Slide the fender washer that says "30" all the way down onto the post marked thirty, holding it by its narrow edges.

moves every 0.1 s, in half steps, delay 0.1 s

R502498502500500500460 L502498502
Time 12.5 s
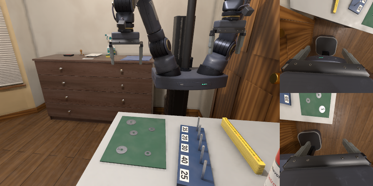C522 R490532421500600500400500498110e505444492 L597522423500600500400500497110e643440482

R503502490500504500460
R506508471500508500460
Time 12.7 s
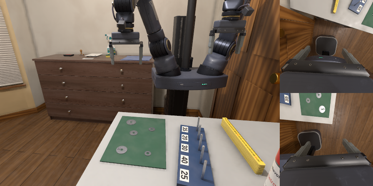C522 R490532420500600500400500499110e505444491 L597522423500600500400500497110e643440482

R512516445500512500500
R514524423500512500460
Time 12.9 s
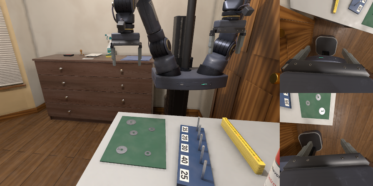C522 R491534415500600500400500503083e503446486 L597522423500600500400500497110e643440481

R517534406498512500461
R517540402498512500500
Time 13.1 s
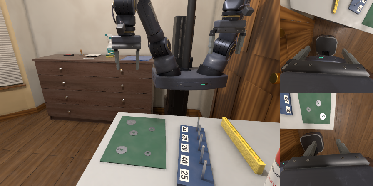C522 R493537405500600500400500507054e501449477 L597522422500600500400500497110e643440482

R519546404498512500500
R519552404500514502500
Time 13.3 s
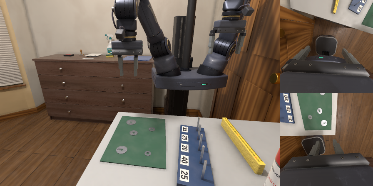C522 R495544392500600500401500512044e500454467 L597522422500600500400500497110e643440482

R516560413500514502500
R516570417498512500500
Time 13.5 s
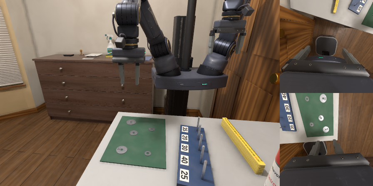C522 R496548385500600501401500516044e500460457 L597522422500600500400500497110e643440482

R513580427498512500500
R511588437498512500500
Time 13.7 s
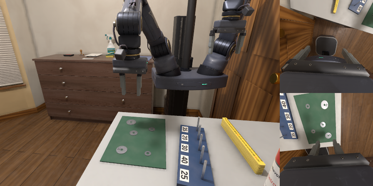C522 R497559375500600501402500522044e500466449 L597522422500600500400500497110e643440482

R509588453498512500500
R506584471498512500500
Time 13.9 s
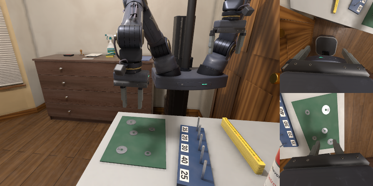C522 R498568371500600501403500526044e501473442 L597522422500600500400500497110e643440482

R503570486498510500500
R502556494
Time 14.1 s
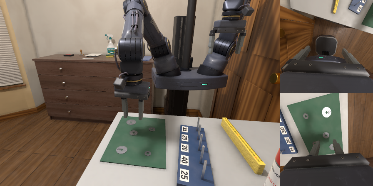C522 R498574370500600501404500528044e501477438 L597522422500600500400500497110e643440482

R502532498
hold
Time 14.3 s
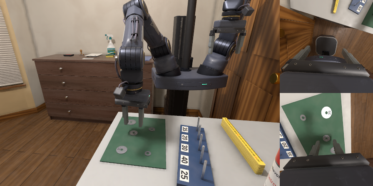C522 R498579369500600500404500529044e501480437 L597522423500600500400500497110e643440482

R500500502
hold
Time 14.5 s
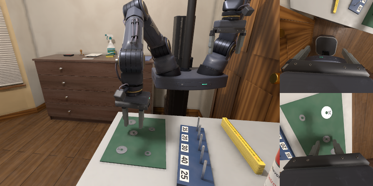C522 R498579369500600500404500529044e501480437 L597522423500600500400500497110e643440482

hold
R502498502
hold
R504496504
hold
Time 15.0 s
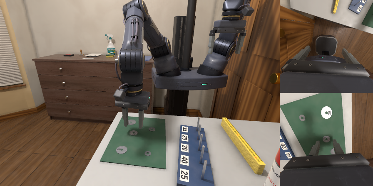C522 R498578369500600500404500529044e501480437 L597522422500600500400500497110e643440482

hold
hold
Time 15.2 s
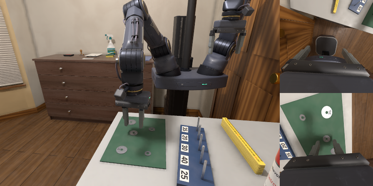C522 R499578369500600500404500529044e501479437 L597522423500600500400500497110e643440482

R500512502
R500526502
R500534502
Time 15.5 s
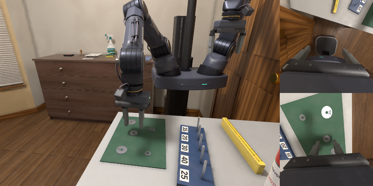C522 R499580369500600500404500529044e501481436 L597522423500600500400500497110e643440482

R500530500
R500520502e494516494
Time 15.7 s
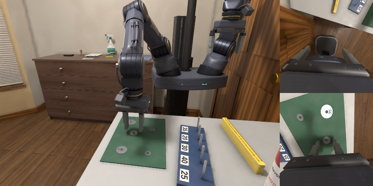C522 R499584369500600500404500529044e501483435 L597522422500600500400500497110e643440482

R500512502e494512496
Re498506498
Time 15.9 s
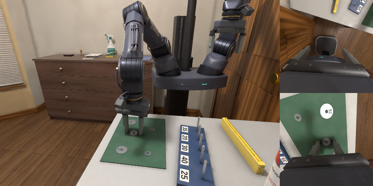C522 R498586369500600500404500529044e500484435 L597522422500600500400500497110e643440482

hold
hold
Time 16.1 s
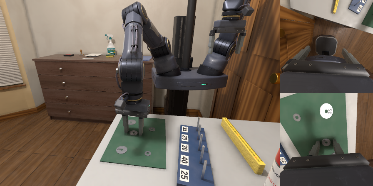C522 R498586369500600500404500529044e500484435 L597522423500600500400500497110e643440482

R502500500500500500460 L500500502
R502500502500500500460
R502500502500500500460
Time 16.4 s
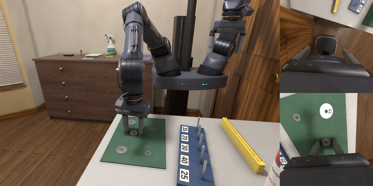C522 R498586369500600500404500529044e500484435 L597522423500600500400500497110e643440482

hold
R500500502500500500470
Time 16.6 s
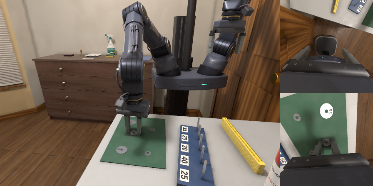C522 R498586369500600500404500529029e500484435 L597522423500600500400500497110e643440482

hold
R502500502
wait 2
R504482500
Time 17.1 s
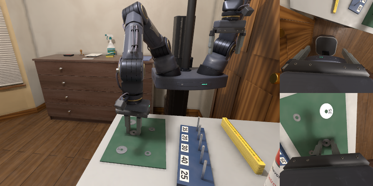C522 R498586369500600500404500529029e500484435 L596522423500600500400500497110e643440482

R506462500
R516436495
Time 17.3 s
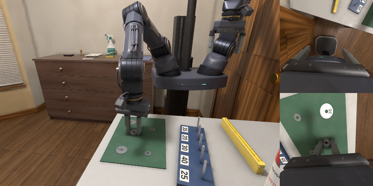C522 R499581369500600500404500529029e501482435 L596522422500600500400500497110e643440482

R527422490
R547418478
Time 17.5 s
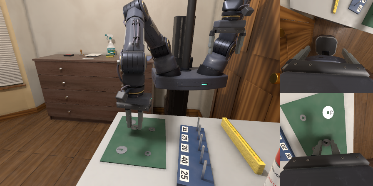C522 R501575368500600500404500529029e502479437 L596522423500600500400500497110e643440482

R566426469
R582440464
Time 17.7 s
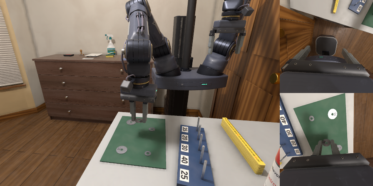C522 R507568365500600500404500529029e506476436 L596522423500600500400500497110e643440482

R589452459
R593466457
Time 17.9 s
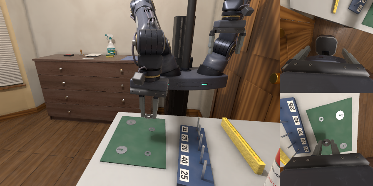C522 R516563360500600500404500529029e511477434 L596522423500600500400500497110e643440482

R595478455
R595488455
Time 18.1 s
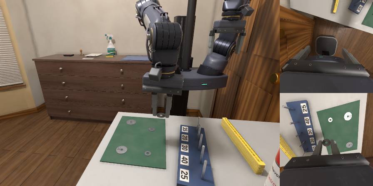C522 R526560355500600501404500529029e517479430 L597522423500600500400500497110e643440482

R595494455
R593504457
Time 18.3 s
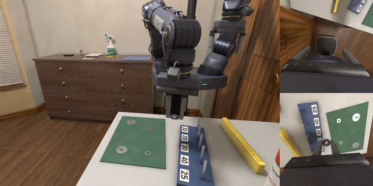C522 R535559350500600501404500529029e524484426 L597522423500600500400500497110e643440482

R583514462498500500500
R562524473
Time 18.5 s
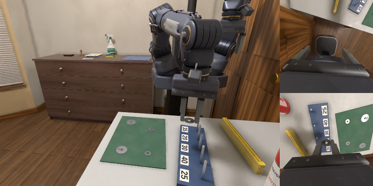C522 R544561346500600501404500529029e531490422 L597522423500600500400500497110e643440482

R537528483
R516526493
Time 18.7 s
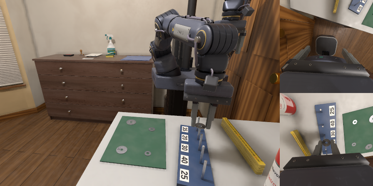C522 R549564344500600500404500529029e535494420 L597522423500600500400500497110e643440482

R506522500
R500514502
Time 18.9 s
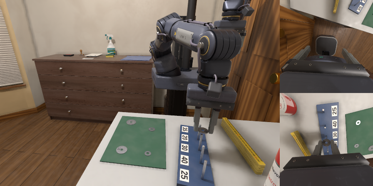C522 R549567343500600500404500529029e535496420 L597522423500600500400500497110e643440482

R498508502
hold
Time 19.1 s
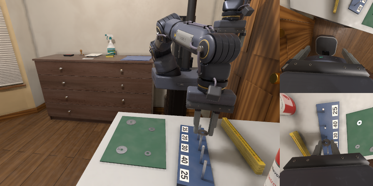C522 R549568343500600500404500529029e535496420 L597522423500600500400500497110e643440482

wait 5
R498498504
hold
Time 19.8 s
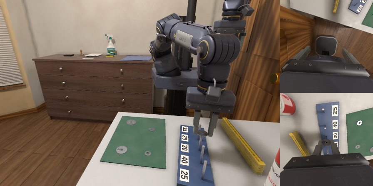C522 R549568343500600500404500529029e535496420 L597522423500600500400500497110e643440482

hold
hold
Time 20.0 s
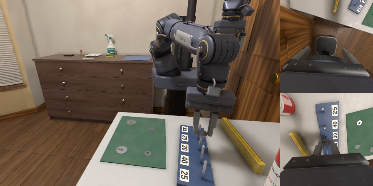C522 R549568344500600500404500529029e535496420 L597522423500600500400500497110e643440482

hold
R502500504
R502504504
R500508504
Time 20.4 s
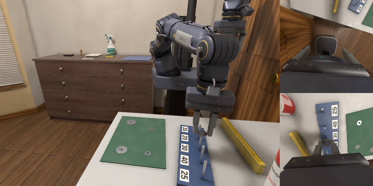C522 R549568344500600500404500529029e535496420 L597522423500600500400500497110e643440482

R500512504
R500514502
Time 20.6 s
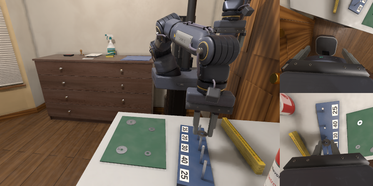C522 R549569344500600500404500529029e535496420 L597522423500600500400500497110e643440482

R500520502
R498526502
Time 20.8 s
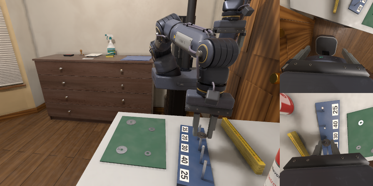C522 R549571344500600500404500529029e535497419 L597522423500600500400500497110e643440482

R500534502
R500540502
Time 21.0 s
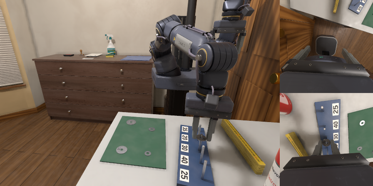C522 R549575344500600500404500529029e535498419 L597522423500600500400500497110e643440482

R500538502
R500532502
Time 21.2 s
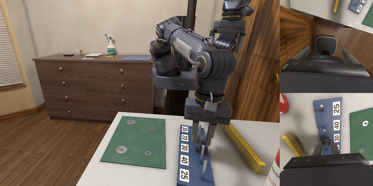C522 R549578344500600500404500529029e535501418 L597522423500600500400500497110e643440482

R500524504
R500518502
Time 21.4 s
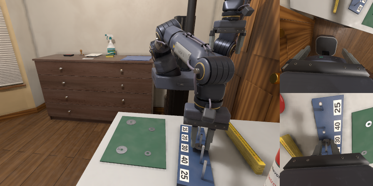C522 R549582344500600500404500529029e535502418 L597522423500600500400500497110e643440482

R500510502
hold
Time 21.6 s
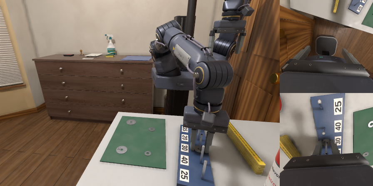C522 R549583344500600500404500529029e535503418 L597522423500600500400500497110e643440482

R500500504
hold
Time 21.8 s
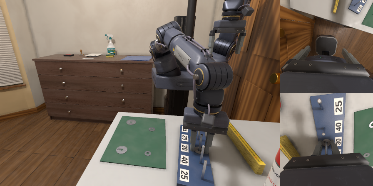C522 R549584344500600500404500529029e535503418 L597522423500600500400500497110e643440482

hold
R500502502500500500513
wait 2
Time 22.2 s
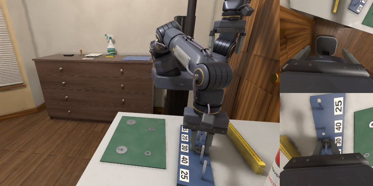C522 R549584344500600500404500529029e535503418 L597522423500600500400500497110e643440482

hold
hold
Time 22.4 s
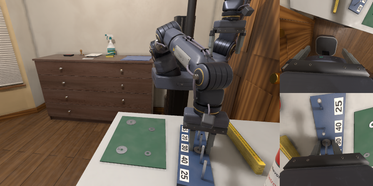C522 R549584344500600500404500529042e535503418 L597522423500600500400500497110e643440482

hold
R500492502
R500474502
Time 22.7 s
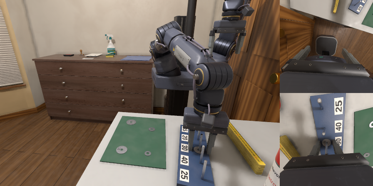C522 R549584344500600500404500529042e535503418 L597522423500600500400500497110e643440482

R500446502
R500422502
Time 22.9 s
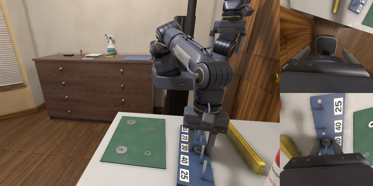C522 R549581344500600500404500529042e535500419 L597522422500600500400500497110e643440482

R500404502
R500396502
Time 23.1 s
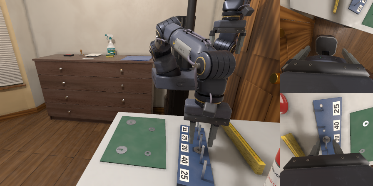C522 R549572344500600500404500529042e535496420 L597522423500600500400500497110e643440482

R500400502
R502422504
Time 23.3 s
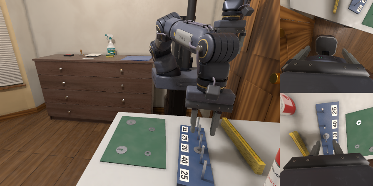C522 R549559344500600500404500529042e535492421 L597522423500600500400500497110e643440482

R500450504
R500476504
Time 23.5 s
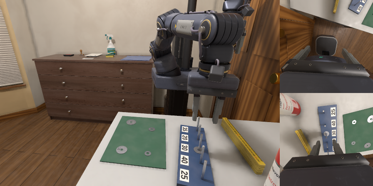C522 R549554344500600500404500529042e536491422 L597522423500600500400500497110e643440482

R500492502
hold
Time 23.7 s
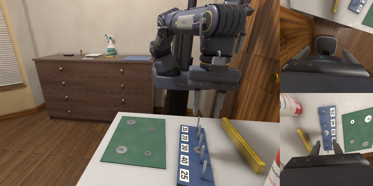C522 R549553344500600500404500529042e536491422 L597522423500600500400500497110e643440482

hold
hold
